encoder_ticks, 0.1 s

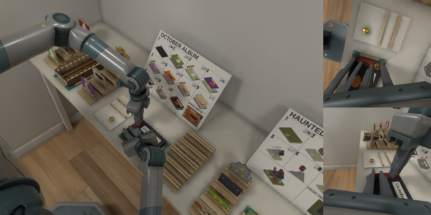R joints 14 21 -36 113 -121 59 -35, 506 53 47, 23 84 -50, 96 -26 0, 15. L joints 81 22 -104 97 -101 74 -168, 577 60 44, 0 0 -100, 91 42 0, 21. Torso joints 758. Base. Camera 170 -423 922, 47 41 -78, 70 -71 5
2209,2285,1643,3335,667,2716,1649,15,2970,2295,868,3150,902,2893,140,21,758,0,0,2048

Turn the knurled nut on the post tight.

2210,2285,1641,3333,664,2719,1651,15,2970,2295,869,3149,904,2892,138,10,758,0,0,2048
